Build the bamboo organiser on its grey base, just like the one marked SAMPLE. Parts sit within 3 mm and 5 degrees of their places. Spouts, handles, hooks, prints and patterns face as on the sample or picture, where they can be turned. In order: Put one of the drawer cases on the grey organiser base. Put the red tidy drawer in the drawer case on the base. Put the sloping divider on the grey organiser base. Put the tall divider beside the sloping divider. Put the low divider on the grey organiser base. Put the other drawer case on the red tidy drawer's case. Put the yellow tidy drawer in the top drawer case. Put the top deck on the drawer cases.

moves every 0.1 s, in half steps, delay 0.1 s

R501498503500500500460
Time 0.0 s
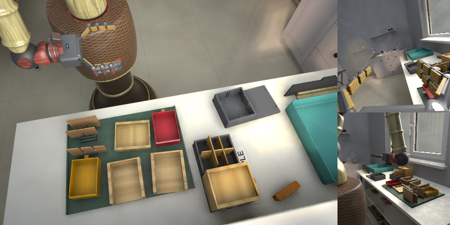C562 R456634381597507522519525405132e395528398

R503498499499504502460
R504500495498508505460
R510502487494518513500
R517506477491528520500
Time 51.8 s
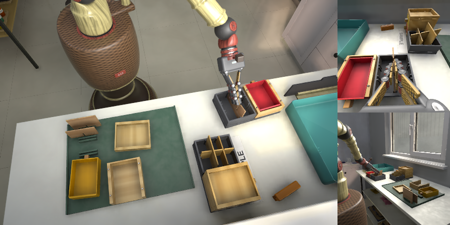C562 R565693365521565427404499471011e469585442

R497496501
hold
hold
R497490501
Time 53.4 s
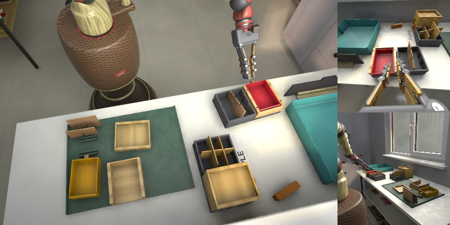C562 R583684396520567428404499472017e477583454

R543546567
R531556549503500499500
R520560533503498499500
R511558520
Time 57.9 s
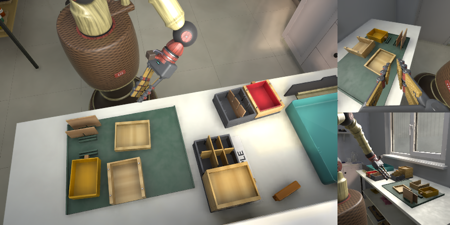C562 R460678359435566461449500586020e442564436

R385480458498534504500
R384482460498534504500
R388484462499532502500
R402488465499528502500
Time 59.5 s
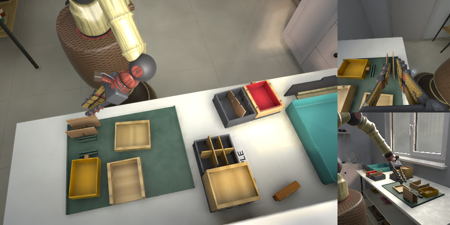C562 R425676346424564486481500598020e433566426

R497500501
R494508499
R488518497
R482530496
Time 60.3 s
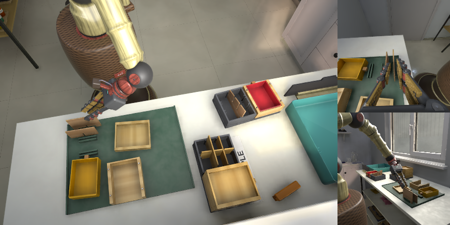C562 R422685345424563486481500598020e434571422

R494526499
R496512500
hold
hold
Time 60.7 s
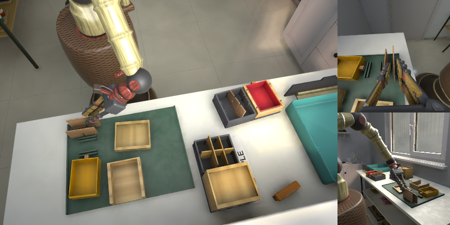C562 R421690345424564486481499598020e434572420

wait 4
R499498502
hold
hold
R499498502
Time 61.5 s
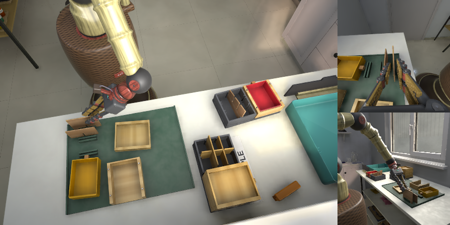C562 R421690345424564486481499598020e434572420

hold
hold
R497498501500500500480
Re495514507
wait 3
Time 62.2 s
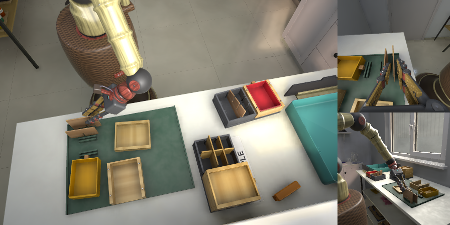C562 R421690345424564486481499598018e434573421

hold
hold
hold
hold
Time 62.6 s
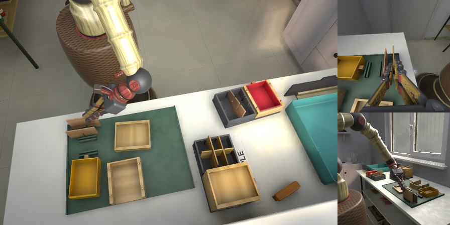C562 R421690345424564486481499598003e434573421

hold
R499490502
R499480502
R499462502e493488512
R497444501e489480521
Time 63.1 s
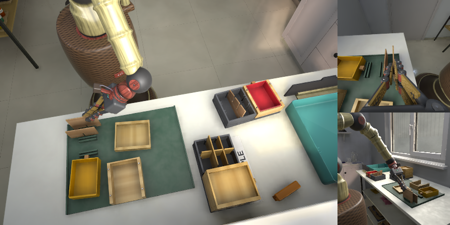C562 R421687345424564486481499598003e433572422

R497426501500498500500e486476527
R499416502
R516420503500488500500
R542428503500472500500
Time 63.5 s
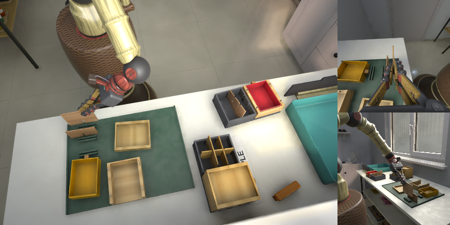C562 R421673345425564484479500598003e430565430

R566444505501456498500
R578462506501446498500
R585478505501442498500
R586488503502440496500
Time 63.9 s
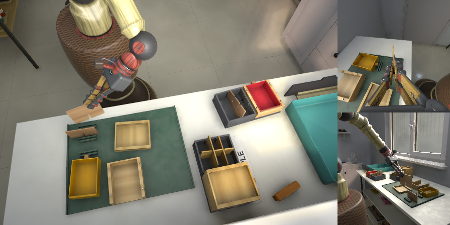C562 R435664346434565462450500587003e427559442

R586492503503440497500
R585494505503440497500
R585496505502440496500
R587496506502438496500
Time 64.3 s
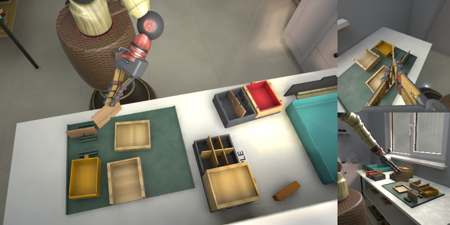C562 R453663347455566440419499559003e422557450

R587496506503438497500e471496531
R587494506503438497500e474496526
R587494506503440497500e478496521
R587492506503440497500e482494516
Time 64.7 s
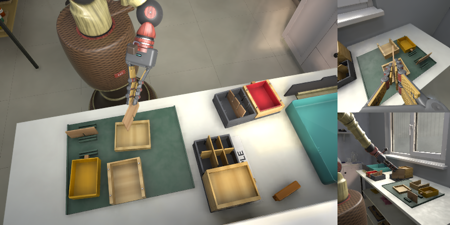C562 R473662348488568428401499516003e417556456

R586496507503440497500e489494510
R585494507503438499500
R585494507503438499500
R586494507503438499500
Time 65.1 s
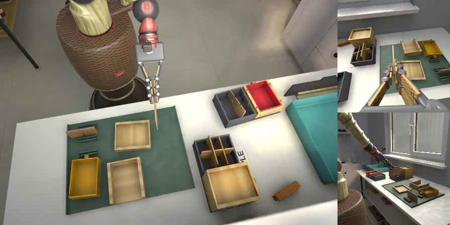C562 R491662350518570430403499474003e416553457

R587494506503440499500
R586494507503440499500
R585496507501440498500
R585494507499438497500
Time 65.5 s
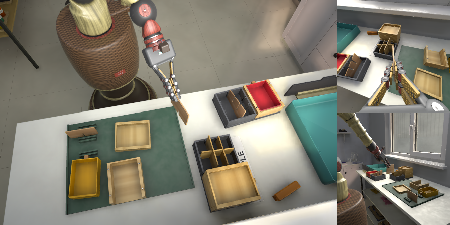C562 R507661351541571442419499442003e422547450

R585494507499438497500
R585492507497440497500
R585494507498440495500
R584492508498440495500
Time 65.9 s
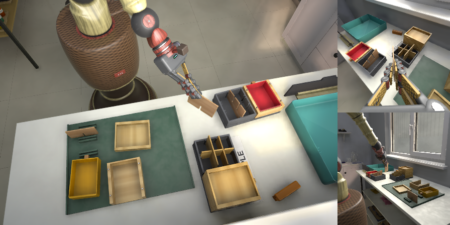C562 R527661353564569466454499411003e431543437

R584494508498438495500
R585494507499440493500
R583496506499440493500
R582498508499440493500
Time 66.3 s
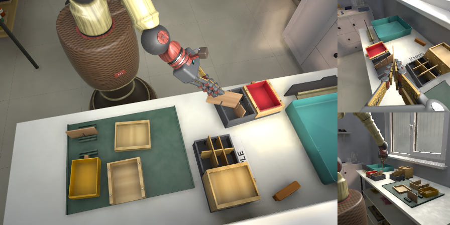C562 R544660355574567495494499400003e441547423

R573508508499446493500
R559522506501456494500
R538530503500470496500
R517528501502484496500
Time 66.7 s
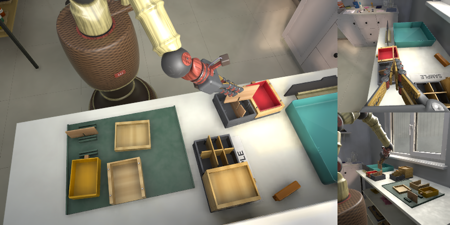C562 R557665357573565519526499403003e452557410

R503516499
R496506498
hold
hold
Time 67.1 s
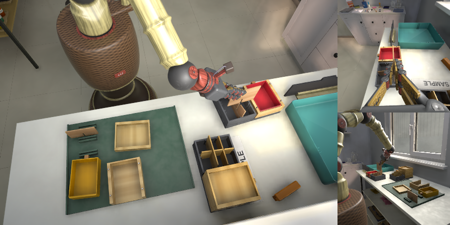C562 R558667357574564521528499404003e453559408

hold
hold
R499498502500498500500
R503500503499498502500
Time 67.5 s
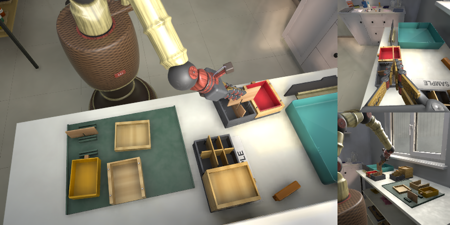C562 R558668357574564521528499404003e453559408

R503504503
R502506501
R498506499
R496506498
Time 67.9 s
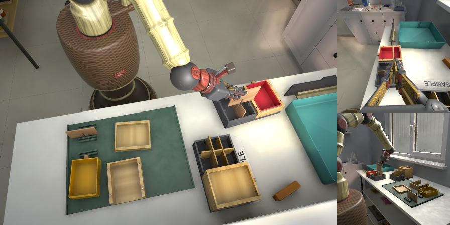C562 R559669357573565522529499404003e454560407

R496506500
R497508501
R497508501
R497510501
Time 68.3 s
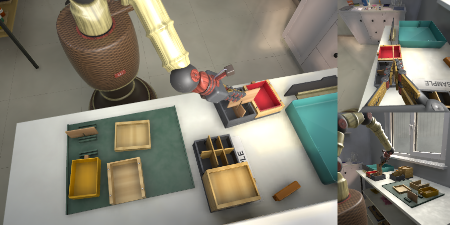C562 R559671357573565521529499404003e455561407

R497512501
R497512501
R497512501
R497512503
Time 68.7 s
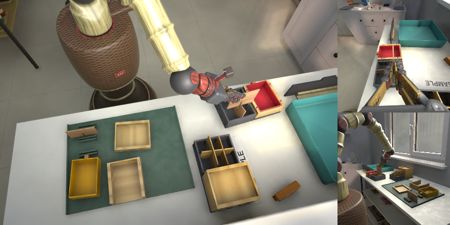C562 R559674357573565522529499404003e455563406

R497512503
R497512503
R497512501
R497512501
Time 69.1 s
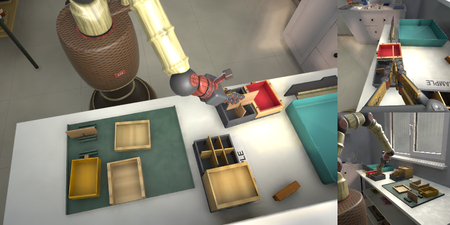C562 R559676357573565521529499404003e456564405

R497512501
R497512503
R497510503
R497510503
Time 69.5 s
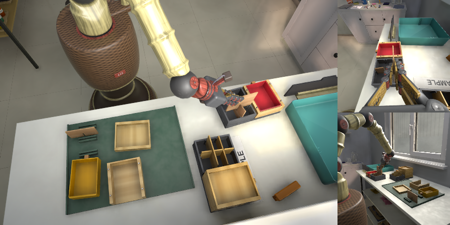C562 R559678357573565522529499404003e456565405

R497512501
R497512501
R497512501
R497512501
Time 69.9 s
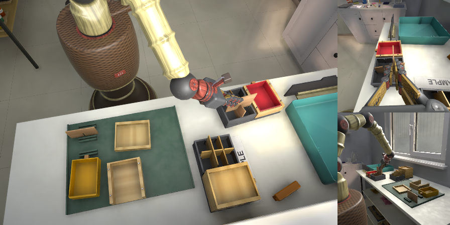C562 R559680357573565522529499404003e457567404

R497514501
R497512501
R497512501
R497510501
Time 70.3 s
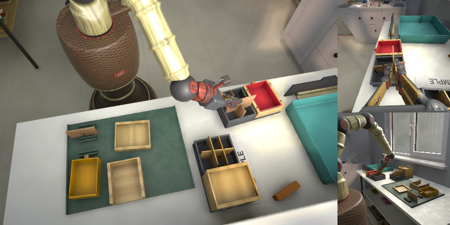C562 R559683357573565522529499404003e458568403

R497512501
R497512501
R497512501
R497510501
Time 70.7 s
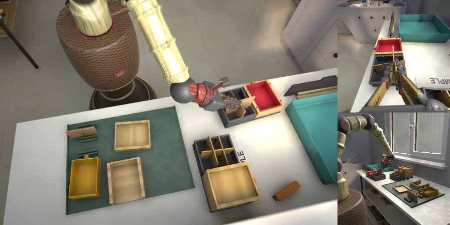C562 R559685357573565522529499404003e458569402

R497510501
R497512501
R497512501
R497512501
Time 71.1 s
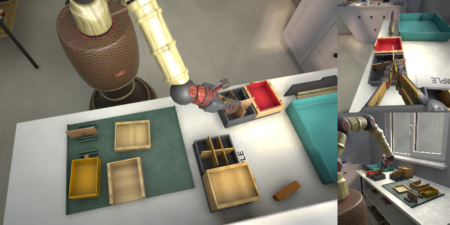C562 R559688357573565522529499404003e459571402

R497510501
R497508501
R497504501
hold
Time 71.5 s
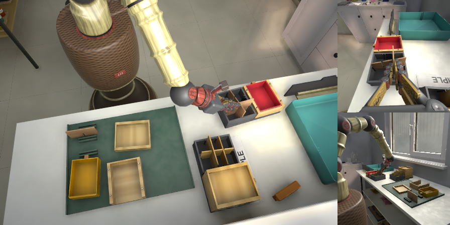C562 R559689357573565522529499404003e459572401

hold
R497496501500500500500
hold
hold
hold
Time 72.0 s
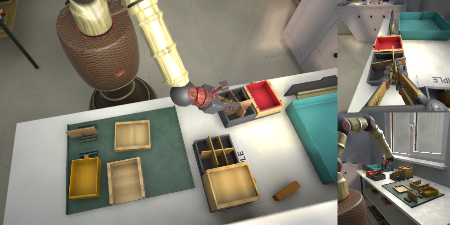C562 R559689357573565522529500404003e459571401

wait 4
R497496501500500500511
R497498501
R497502501
hold
hold
hold
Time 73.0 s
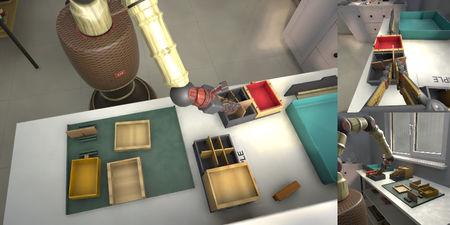C562 R559690357573565522529500404017e459572401

hold
hold
R497494501
R496486500
R494472499
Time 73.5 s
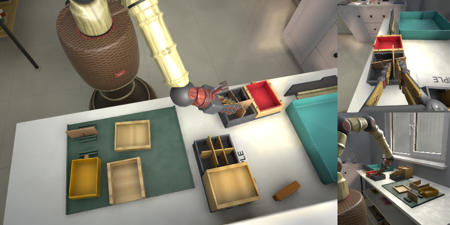C562 R559689357573565522529500404017e459571401

R490450498
R484434497
R467426496
R446434494500500500503
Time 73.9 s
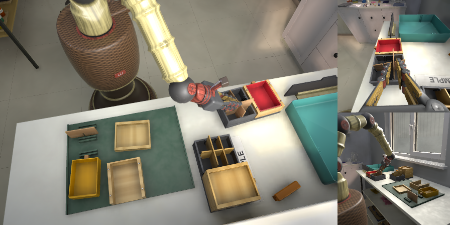C562 R557680356573565521529499404017e455564404

R422452490
R403472486500502500500
R394488484
R389496484500502500500
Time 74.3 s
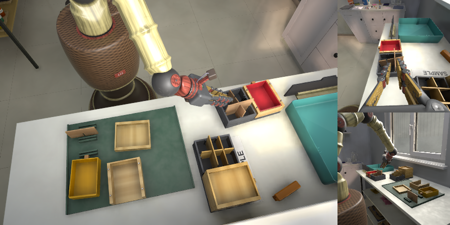C562 R538672353574565520527499404020e444557407

R386502485
R385504484502502501500
R383504483502502501500
R383504483
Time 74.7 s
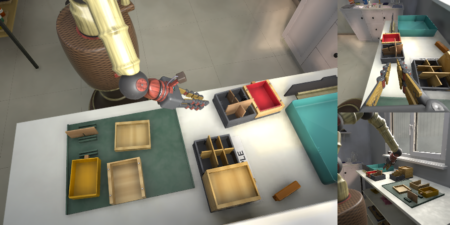C562 R519672350574564519526499403020e434555407

R383504483500502500500
R385506484
R385506484499502502500
R385506484
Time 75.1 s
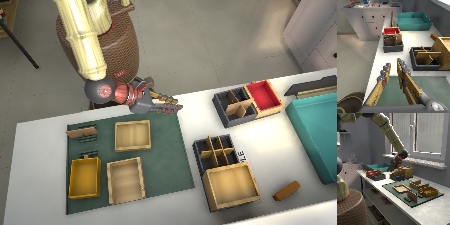C562 R493674347575564518524499403020e423553406

R383506483501502503500
R384506486502502501500
R384506486
R385504484500502500500
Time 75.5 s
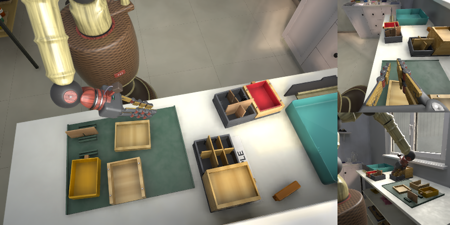C562 R470675343575564517522500403020e413554404

R385504482
R385504484499502502500
R386506485499502502500
R386504485
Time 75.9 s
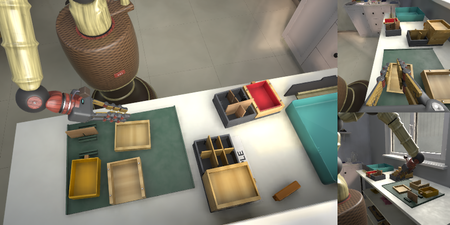C562 R449676340575564516521499402020e402555401

R386506485501502503500
R386506485
R386504485500502500500
R385504484500502500500
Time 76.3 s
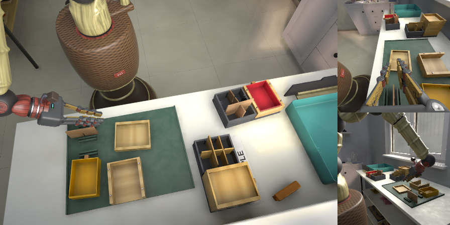C562 R427677337575564515519500402020e392558398

R386506487
R392506487499502502500
R407508488499502502500
R425512491
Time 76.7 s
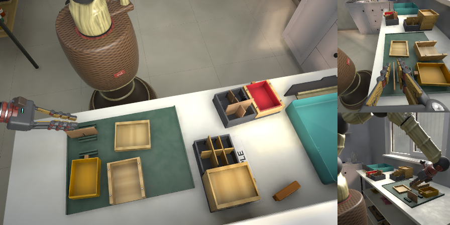C562 R402679333576564513517500402020e381563396

R452516494
R475514498
R491508500
R498502504500502500500
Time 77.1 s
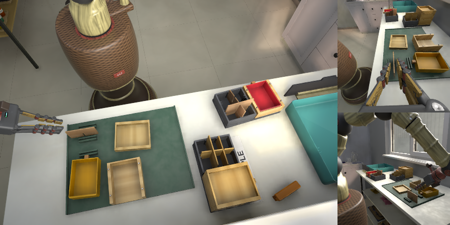C562 R395682332575564514518500402020e377566393

hold
R501496503
Re504508502
hold
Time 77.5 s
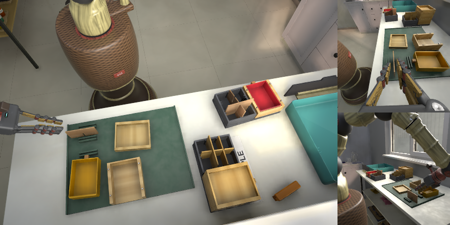C562 R395682332576564513517500401020e376566394

hold
R505502502
R512510503
R520522504499498502500
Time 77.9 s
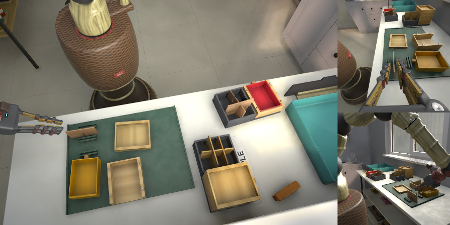C562 R396683332576564513517500401020e377567393

R524530506497498501500
R521534507
R515534505
R511532505
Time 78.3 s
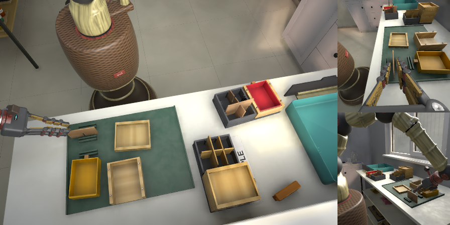C562 R400689332575564513518499402020e378570391

R509530504
R507526503
R505518502
hold
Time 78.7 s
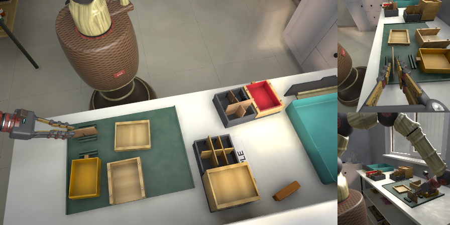C562 R402696333575564513518499402020e378573389

R501498503
hold
hold
hold
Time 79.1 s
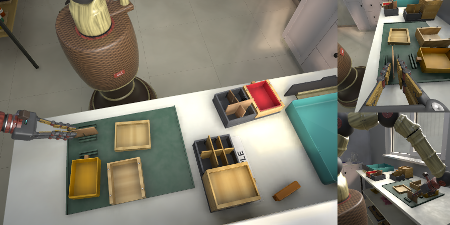C562 R402696333575565513518499402020e378573389

hold
R501496503
R503496503
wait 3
R501496503500500500480
hold
hold
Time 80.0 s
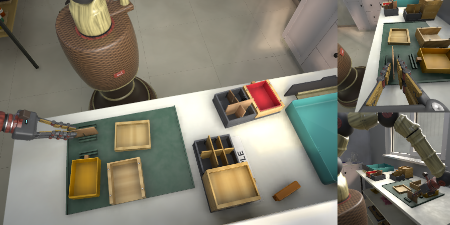C562 R402696333575565513518499402020e378573389

hold
hold
hold
hold
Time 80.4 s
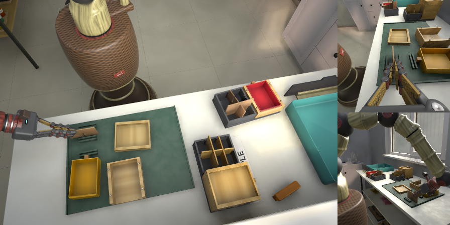C562 R402696333575565513518499402003e378573389

hold
R499494502
R499484502
R501472503
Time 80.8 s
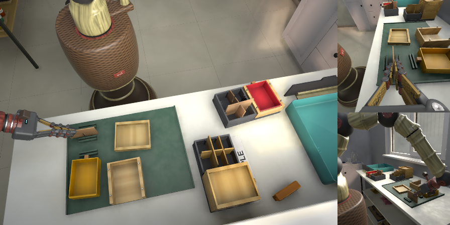C562 R402695333575565513518499402003e378573389

R505454504
R512442507
R533440510
R556448516501498498500
